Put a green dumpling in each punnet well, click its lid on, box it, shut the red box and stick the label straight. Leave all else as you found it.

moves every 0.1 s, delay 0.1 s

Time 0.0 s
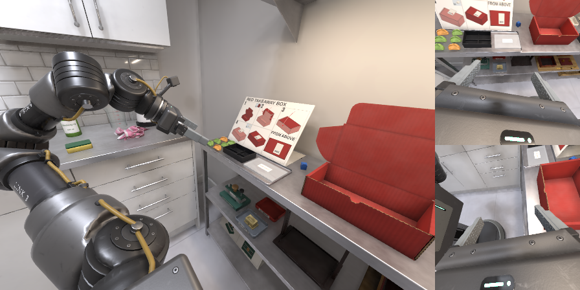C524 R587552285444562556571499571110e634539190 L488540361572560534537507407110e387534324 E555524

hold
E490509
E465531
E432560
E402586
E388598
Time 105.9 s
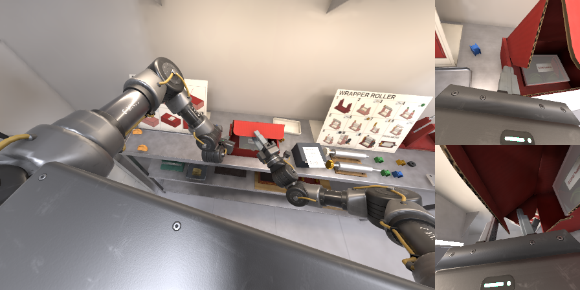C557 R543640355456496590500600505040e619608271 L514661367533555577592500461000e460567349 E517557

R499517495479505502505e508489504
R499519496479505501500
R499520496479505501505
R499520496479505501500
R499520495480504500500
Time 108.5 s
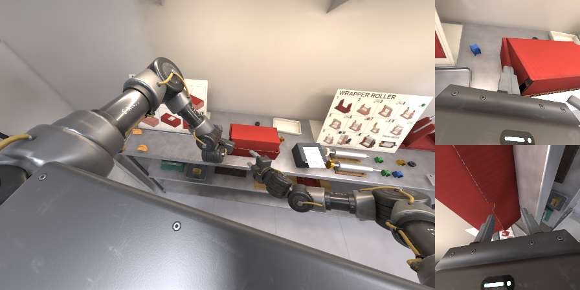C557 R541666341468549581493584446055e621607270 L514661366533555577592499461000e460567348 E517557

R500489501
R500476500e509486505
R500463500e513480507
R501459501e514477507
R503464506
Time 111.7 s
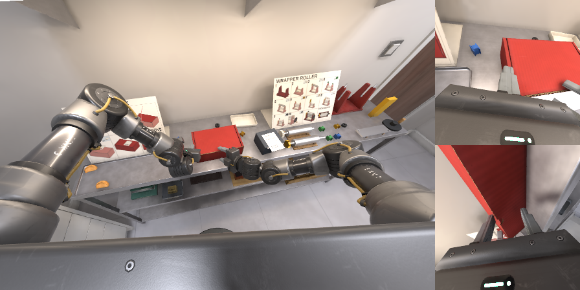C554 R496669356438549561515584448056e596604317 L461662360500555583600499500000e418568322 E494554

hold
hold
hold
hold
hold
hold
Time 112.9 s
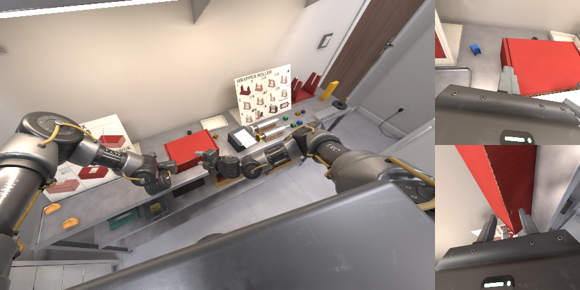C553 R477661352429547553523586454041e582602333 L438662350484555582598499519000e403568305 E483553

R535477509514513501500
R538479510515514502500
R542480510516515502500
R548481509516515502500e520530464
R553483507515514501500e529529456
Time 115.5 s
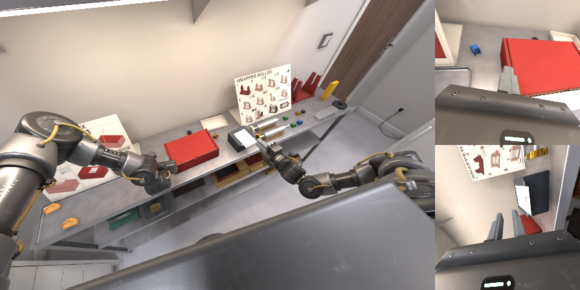C553 R550649368452517586508599485020e630599301 L438662350484555582598499519000e403568305 E483553

R497531509
R496526510
R495518511
R493511512
R492507514
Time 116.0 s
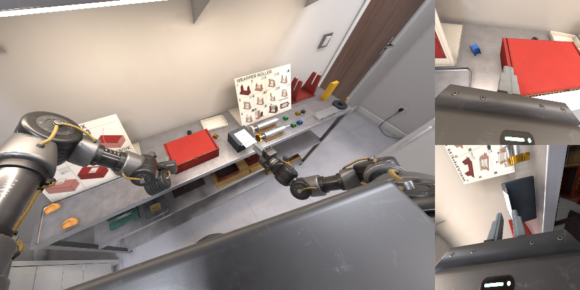C553 R549662371452517586508599485020e623606302 L438662350484555582598499519000e403568305 E483553

R492505514
R493504513
R495503509
hold
hold
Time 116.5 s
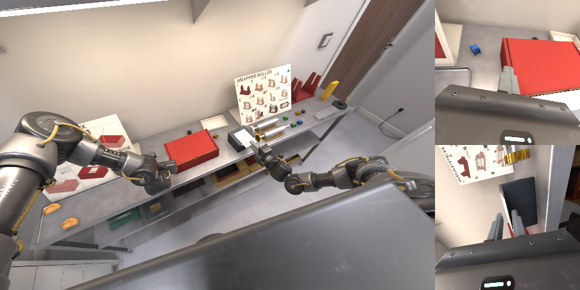C553 R546664377452517586508599485020e619609304 L438662350484555582598499519000e403568305 E483553

R500501501499501500480
Re499498503
R499501501500500500500
hold
hold
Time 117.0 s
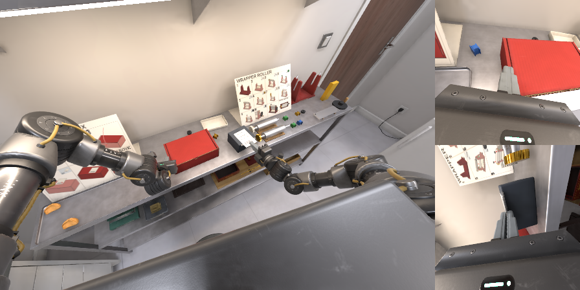C553 R546664377453517587508599485000e619608305 L438662350484555582598499519000e403568305 E483553

hold
R499497501
R499491501
R499484501
R499481501
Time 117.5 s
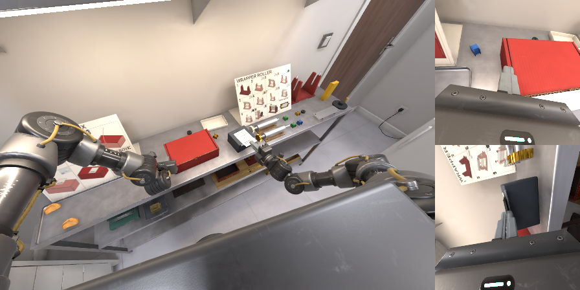C553 R546662377453517587508599485000e620607305 L438662350484555582598499519000e403568305 E483553

R499476502
R499474502
R499474502
R499478502
R499487502
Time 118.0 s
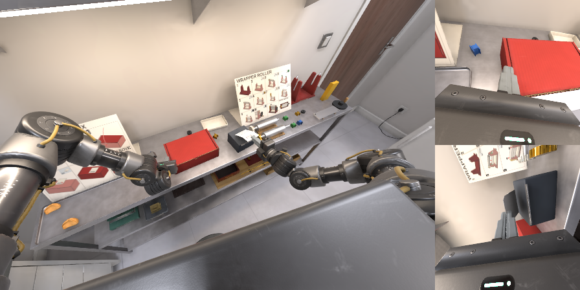C553 R546650377453517587508598485000e625600306 L438662350484555582598499519000e403568305 E483553

hold
hold
hold
hold
R489501494 L499498499
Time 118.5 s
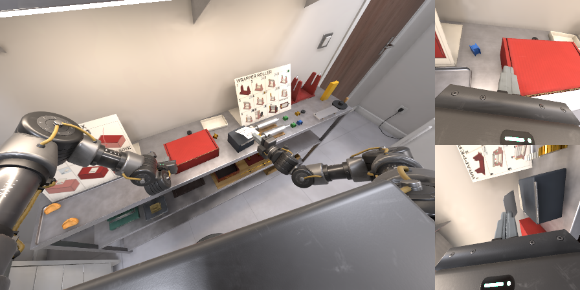C553 R546647377453517586508599485000e627598306 L438662350484555582598499519000e403568305 E483553

R478502486500501500500 L500487500498501500500
R465501476500502500500e479524501 L500474501500501500500
R458500470500502500500 L501469502501503500500
R458500471500502500500 L503478504501506500500e503469507
R464501477500502500500 L504492507499510500500e504470506
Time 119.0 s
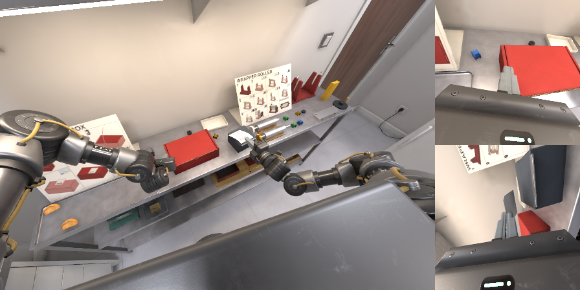C553 R534647368454517587508598484000e620606305 L438654350486556582599500517000e398564302 E483553

R467501482 L504498511499512500500e482492492
R460502485500502500500 L502499515500515500500e470505485
R448501487e454537488 L501500516500518500500e472507484
R441500491500502500500 L502500516500521500500e478503487
R441500496500502500500e442534488 L505501516500522500500e479506487
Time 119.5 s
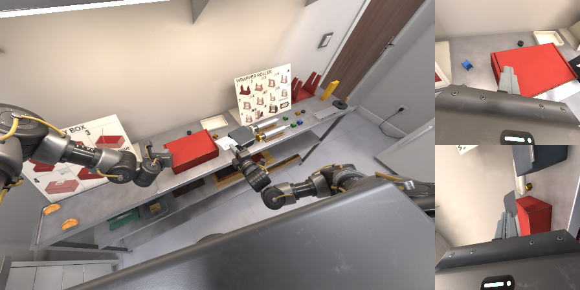C553 R514648359457518588507598484000e603622302 L440652355504557582600500495000e391559300 E483553

R442500503500502500500e440528488 L507501516500522500500e479508486
R443501508500502500500 L506502516499521500500e480511485
R443500510500502500500 L504502516499521500500e483512486
R443499510 L503503515499521500500e487512488
R451500509500501500500 L503503514499521500500e491513491
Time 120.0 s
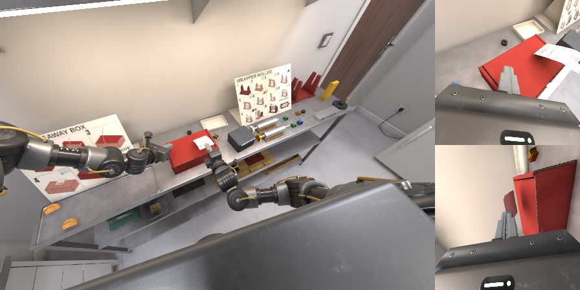C553 R485648361460517590507598484000e573635298 L443652364532558575592501460000e381563293 E483553

R464500507500501500500 L504503513499520500500e495514494
R480500505 L504501512500517500500e498512496
L503501509500513500500e500511497
R500500500 L501500505500508500500e500507498
Le500503499
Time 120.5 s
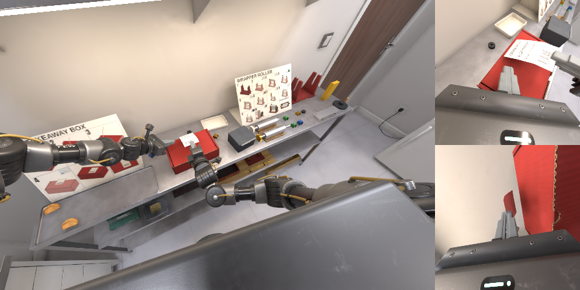C553 R469647364462517591507599484000e557635299 L444653370553558561575500434000e380569290 E483553

hold
hold
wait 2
L501500500
hold
R501499499 L501500500
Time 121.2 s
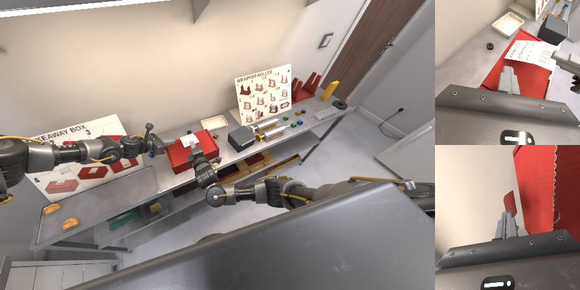C553 R469648364461517591507598484000e557635299 L444653370555558559573500432000e379570290 E483553

L501501500
hold
R500500499
hold
hold
R501507500
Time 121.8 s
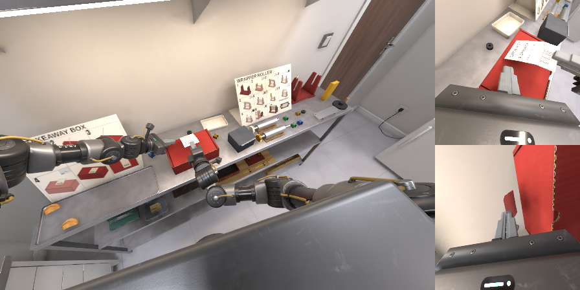C553 R469647363461517591507598484000e557635299 L445653370555558559573500432000e380570290 E483553

R501513500 L501500501
R501515500 L508501504e504506502
R500513500 L516503507e508512503
R501511499 L521505509e514513507
R501510498 L523506511e518510509
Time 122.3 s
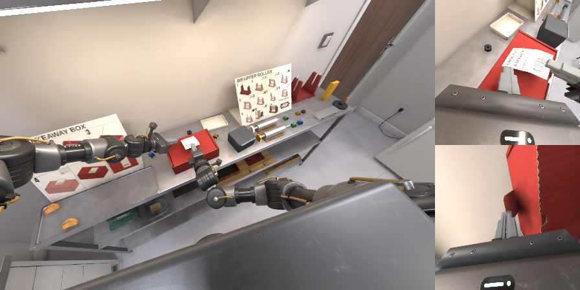C553 R469653363461517591507599484000e557636297 L449654372555558559573500432000e381572291 E483553

R501509497 L524506512
R502508497 L524506511
R502508497 L522505511
R502509497 L519505510
R501509497 L513506507
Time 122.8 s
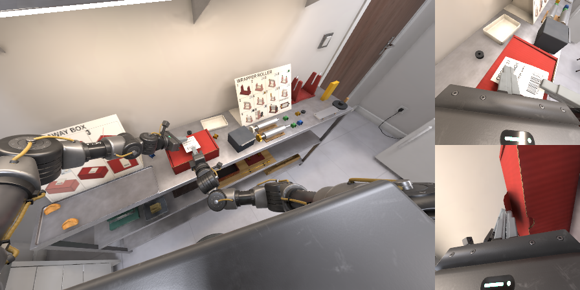C553 R470657362461517591507599484000e557637295 L460657378555558559573500432000e391577296 E483553

R501508497 L507506503
L502506501
L501507500
L500508500
L500507500
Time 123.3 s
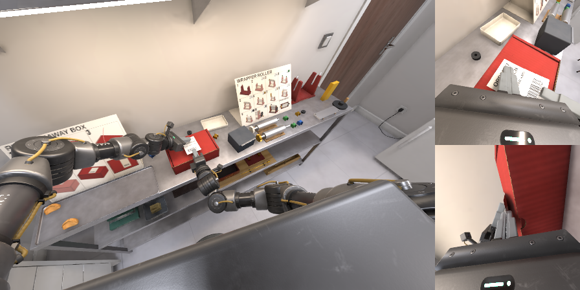C553 R470660361461517591507599484000e558637294 L463661380555558559573500432000e396580298 E483553

L500504500
R500500500500500500510
R500498500500500500509
R500497500
hold
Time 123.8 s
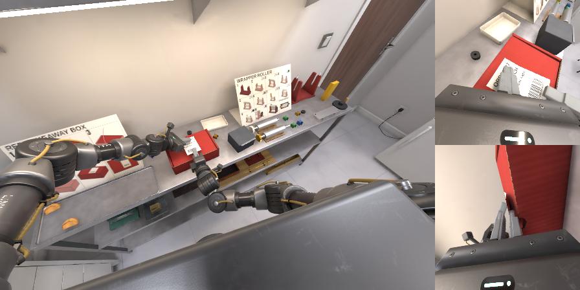C553 R470660361461517591507599484010e557637294 L463661380556558560573500432000e396582297 E483553

R500499500
hold
hold
R502499496 L499503501
R504499491 L498503503
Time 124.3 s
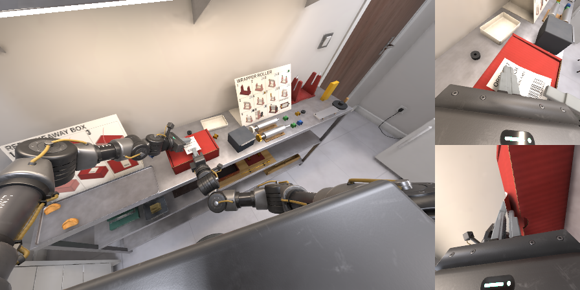C553 R470659361461517591507599484008e557637294 L463661380556558560573500432000e396582297 E483553

R505498488 L497503505
R506498488 L496503505
R505498488 L497503505
R505498490 L497503504
R503498494
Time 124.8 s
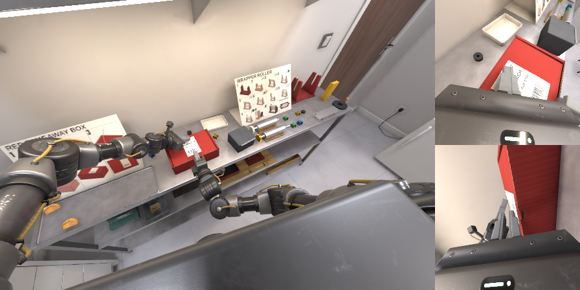C553 R473658355461517590507598484008e560638292 L461661382556558560573500432000e397582298 E483553

hold
hold
L499503500
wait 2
R505498491 L502503494
R512493482500500500532 L506504488
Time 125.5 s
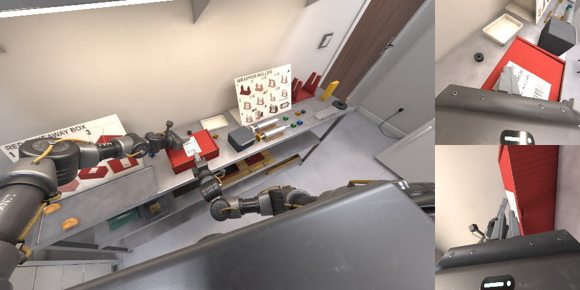C553 R474657354461517591507599484008e561639291 L461661383556558560573500432000e397582298 E483553

R526485481e527507480 L508504483
R538476488e539506476 L508504482
R547471493e546502478 L508504482
R547470496 L509504483
R538476498 L508504483
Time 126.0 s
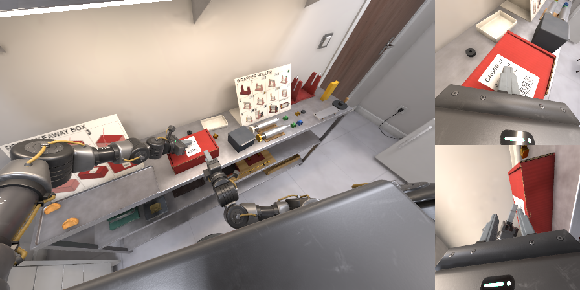C553 R490647347461518590507598484040e575641282 L465661375555558560573500432000e394582297 E483553

R528482500e526496494 L508505483
R515490500e514499494 L507504483
Re505500496 L508504482
L508504482
L508504483
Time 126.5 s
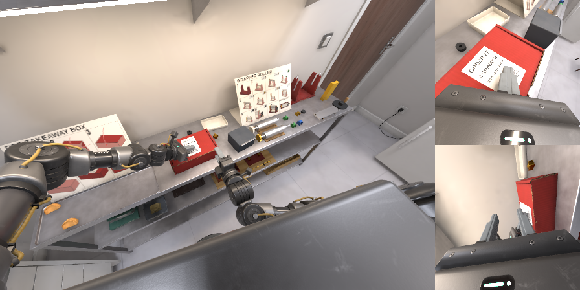C553 R500641346461517590507598484040e586639280 L470662367555558560573500432000e392582295 E483553

L508505483
L507505484
L504504489
hold
hold
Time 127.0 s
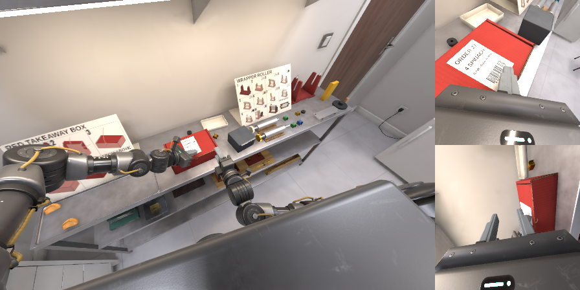C553 R499641346461517591507599484040e586639280 L473662360555558560573500432000e390583294 E483553

R500500501
hold
hold
L500496500e500492503
L500487500499500500540e497486504
L500478500500500500500
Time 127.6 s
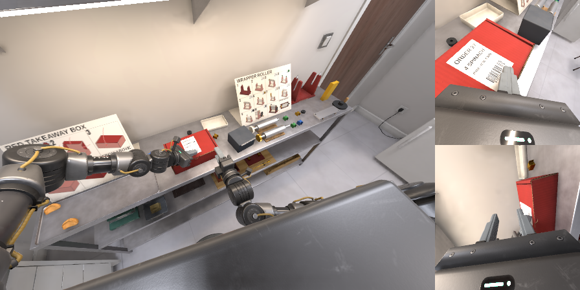C553 R499641346461517591507599484040e586639280 L473662360555558560573500432000e390582294 E483553

L498475495501500500500
L491478483
L483483471
L477486462
L477487461
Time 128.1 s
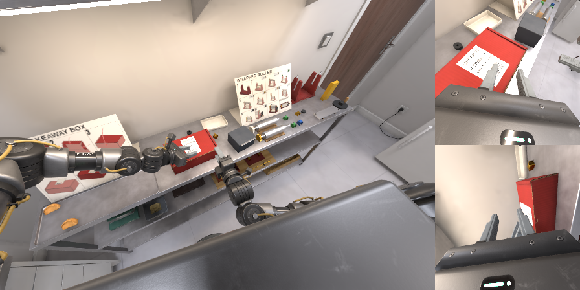C553 R499641346461517591507599484040e586639279 L469651354555558560573501432040e383575291 E483553

L480490467e470502472
L487493476
L493497487
L498499496
hold
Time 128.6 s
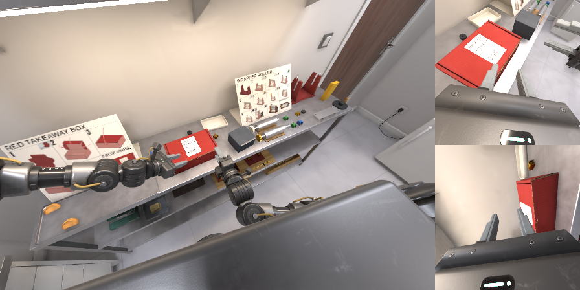C553 R500641346461517591507599484040e586639280 L461647340555558560573501432040e370574281 E483553

hold
hold
hold
hold
hold
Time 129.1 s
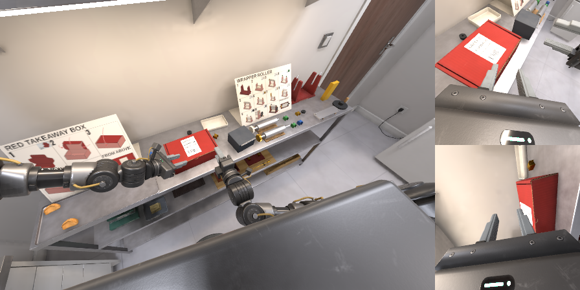C553 R500641346461517591507599484040e586639279 L461647340555558560573501432040e370574281 E483553

L499500500
hold
hold
hold
hold
hold
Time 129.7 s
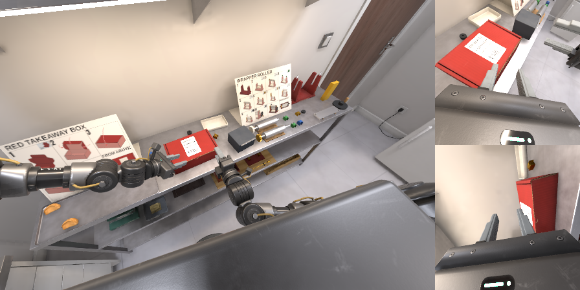C553 R499641346461517591507599484040e586639279 L461647340556558560573501432040e370574280 E483553

hold
hold
hold
hold
hold
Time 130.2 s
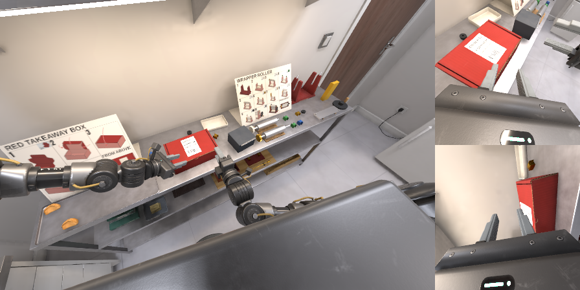C553 R499641346461517591507599484040e586639279 L461647340556558560573501432040e370574280 E483553

done
